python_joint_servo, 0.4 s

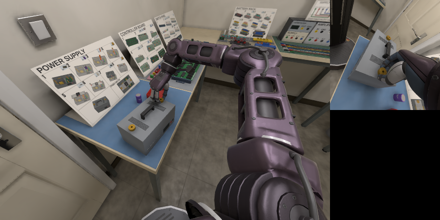R joints 109 55 -113 80 139 -80 -85, 483 -239 127, 0 0 -100, -20 98 0, 16, tips 13 24 104, 20 53 106, 4 53 105, -8 35 47, -18 35 43. Torso joints 601. Base. Head -31 46. Camera 121 -44 483, 60 -36 -72, -51 -86 0
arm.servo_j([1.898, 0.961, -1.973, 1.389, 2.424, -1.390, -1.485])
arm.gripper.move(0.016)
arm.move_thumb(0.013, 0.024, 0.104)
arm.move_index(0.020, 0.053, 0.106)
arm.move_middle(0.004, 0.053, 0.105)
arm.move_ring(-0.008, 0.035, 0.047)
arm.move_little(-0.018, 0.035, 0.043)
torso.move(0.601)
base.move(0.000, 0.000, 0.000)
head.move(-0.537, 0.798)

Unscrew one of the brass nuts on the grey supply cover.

arm.servo_j([2.133, 1.150, -2.183, 1.777, 2.108, -0.879, -0.583])
arm.gripper.move(0.025)
arm.move_thumb(0.014, 0.020, 0.104)
arm.move_index(0.020, 0.058, 0.106)
arm.move_middle(0.004, 0.057, 0.105)
arm.move_ring(-0.008, 0.036, 0.047)
arm.move_little(-0.018, 0.034, 0.043)
